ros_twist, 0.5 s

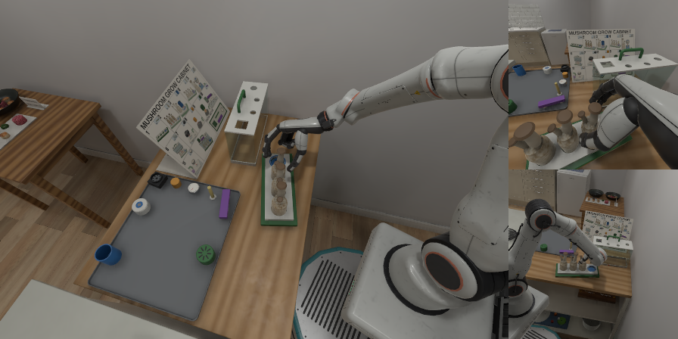R 558 -136 134, 8 55 -83, 99 -13 1, 79, tips 21 16 177, 33 117 178, 9 117 178, -14 57 94, -30 56 84. Base. Camera 341 312 791, 34 -46 -82, -83 -55 -4

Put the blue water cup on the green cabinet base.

twist: {linear: {x: 0.044, y: 0.091, z: 0.193}, angular: {x: 0.01, y: 0.00, z: 0.04}}
gripper: {position: 0.080}
thumb: {thumb_x: 0.000, thumb_y: 0.000, thumb_z: 0.000}
index: {index_x: 0.000, index_y: 0.000, index_z: 0.000}
middle: {middle_x: 0.000, middle_y: 0.000, middle_z: 0.000}
ring: {ring_x: 0.000, ring_y: 0.000, ring_z: 0.000}
little: {little_x: 0.000, little_y: 0.000, little_z: 0.000}
cmd_vel: {linear: {x: 0.000, y: 0.000}, angular: {z: 0.000}}
